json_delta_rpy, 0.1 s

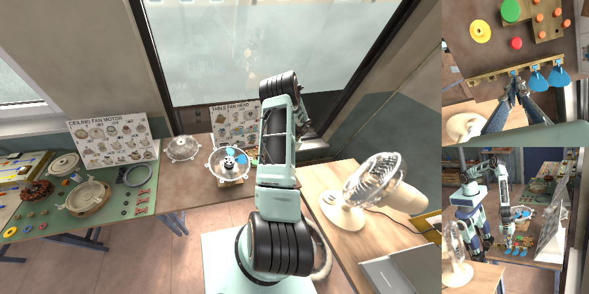R 458 -340 68, -1 0 -100, 100 1 -1, 3. Base. Camera -3 121 789, 65 -12 -75, -18 -98 0

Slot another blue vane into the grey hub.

{"arm": {"position": {"x": -0.1, "y": 0.1, "z": 3.8}, "grip": 0.00}}
